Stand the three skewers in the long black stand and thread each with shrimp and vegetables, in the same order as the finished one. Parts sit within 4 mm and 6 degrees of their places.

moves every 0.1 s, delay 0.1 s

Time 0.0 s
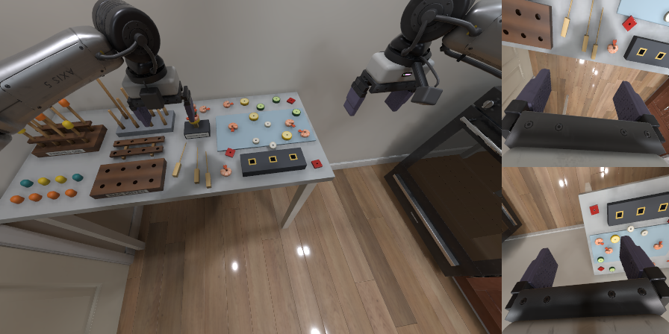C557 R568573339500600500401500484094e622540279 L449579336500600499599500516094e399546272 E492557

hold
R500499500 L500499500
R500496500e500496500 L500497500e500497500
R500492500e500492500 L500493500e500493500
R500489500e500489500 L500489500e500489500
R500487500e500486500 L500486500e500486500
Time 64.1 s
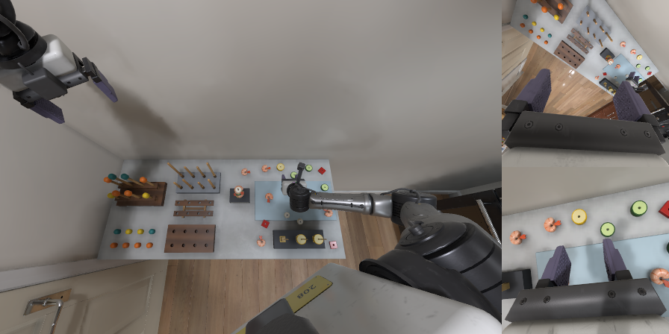C569 R545700317500574567600500501050e621636270 L418574313500600499587500550094e394541236 E470569

R492515552
R492519547
R493525539
R496527524
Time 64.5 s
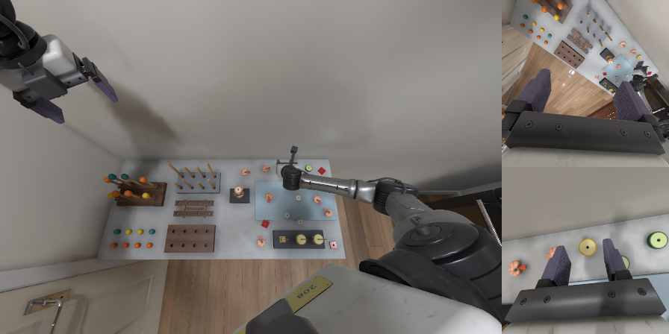C569 R542708339500574567600500501050e612638279 L418574313500600499587500550094e394541236 E470569

R498524510
R500514501
hold
hold
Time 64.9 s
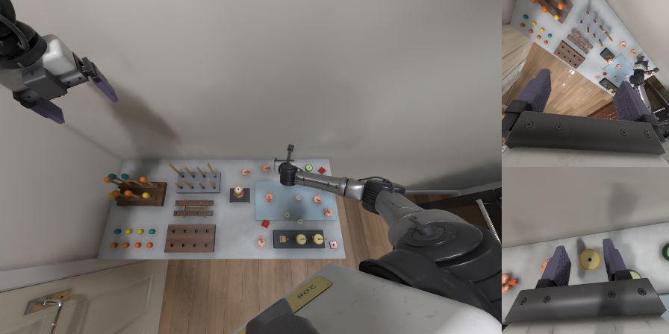C569 R541715343500574567600500501050e605641281 L418574313500600499587500550094e394541236 E470569

hold
R500509500
R500517500
R499520499
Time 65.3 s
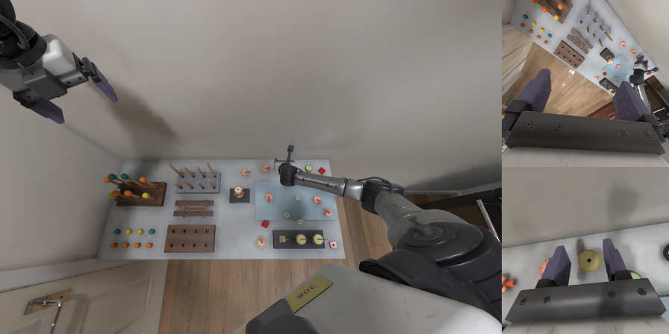C569 R541717343500574567600500501050e604641280 L418574313500600499587500550094e394541236 E470569

R500518499500500500497
R501517500
R500514500
R500508500500500500497
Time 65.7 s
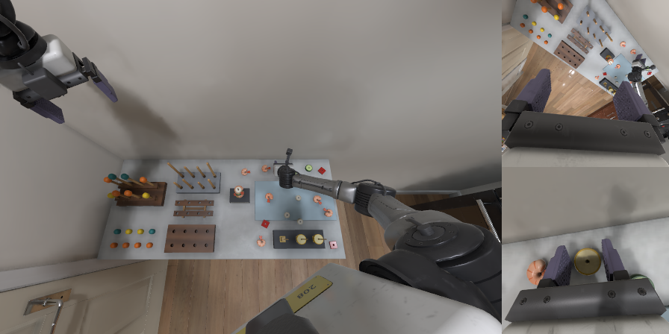C569 R541726343500574567600500501047e600644279 L418574313500600499587500550094e394541236 E470569

hold
hold
R501500500500500500497
R500500500
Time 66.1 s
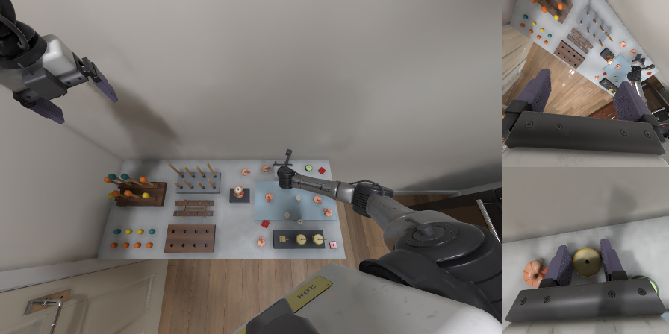C569 R541727343500574567600500501041e598645279 L418574313500600499587500550094e394541236 E470569

R500500500500500500497
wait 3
R500488498
R500476494
R500470481
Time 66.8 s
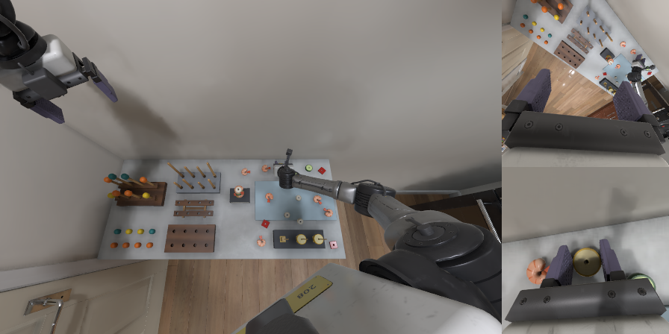C569 R541723342500574567600500501041e600644279 L418574313500600499587500550094e394541236 E470569

R498470466
R498473453
R498476450
R498478448
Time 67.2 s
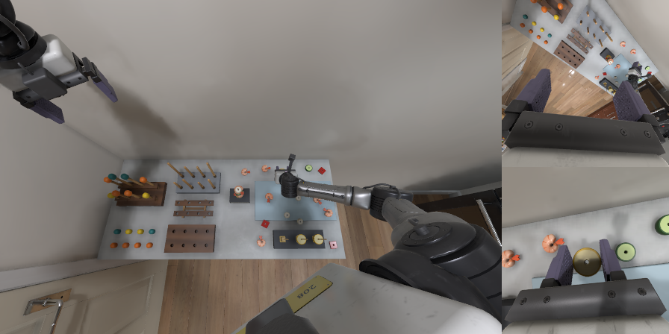C569 R540711327499574567600500501041e609641275 L418574313500600499587500550094e394541236 E470569

R497478447
R497478447
R497478447
R497479448
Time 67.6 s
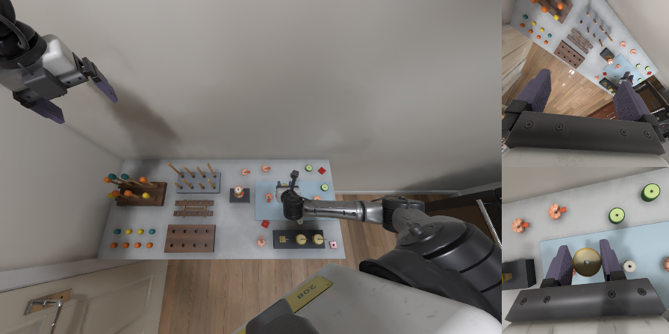C569 R539702305499574567600500501041e616641266 L418574313500600499587500550094e394541236 E470569

R497479447
R498478447
R498478448
R498479448
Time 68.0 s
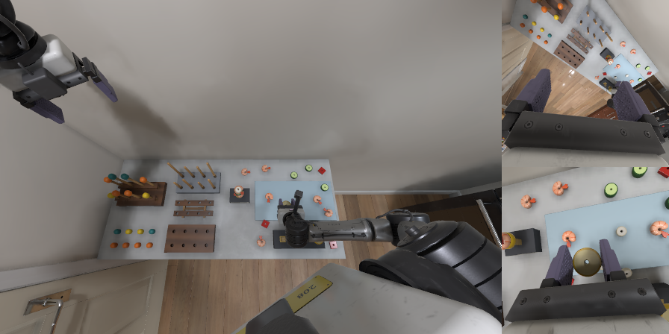C569 R539692283499574567600500501041e619642256 L418574313500600499587500550094e394541236 E470569

R497479448
R497479448
R497481451
R498491463
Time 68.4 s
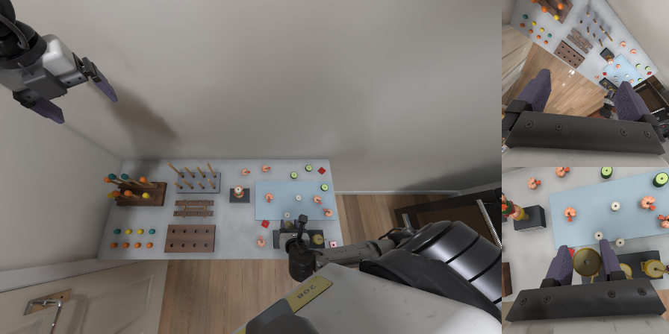C569 R538683261499574567600500501041e619643243 L418574313500600499587500550094e394541236 E470569

R499501477
R500504490
hold
hold
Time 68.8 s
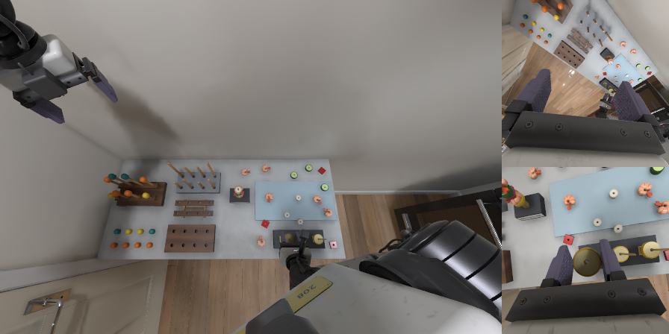C569 R537682252500574567600500501041e618644236 L418574313500600499587500550094e394541236 E470569

hold
R499507500
R499513500
R500517500
R500520500
